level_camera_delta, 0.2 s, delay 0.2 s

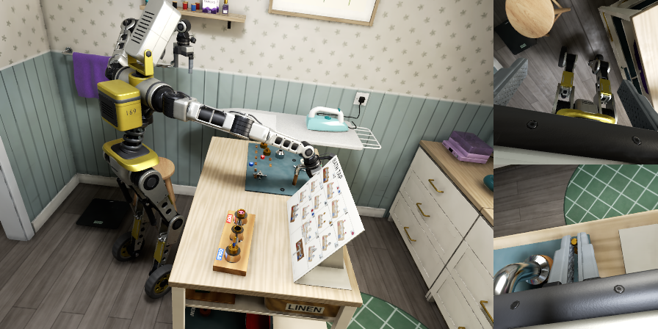R 441 776 1128, 62 79 0, 0 0 -100, 7. L -286 494 1690, 0 100 0, 74 0 -67, 110. Base. Camera 852, 6 53 84, 99 -11 0

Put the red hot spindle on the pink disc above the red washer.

R495468507500503500493 L500500500 B500500500
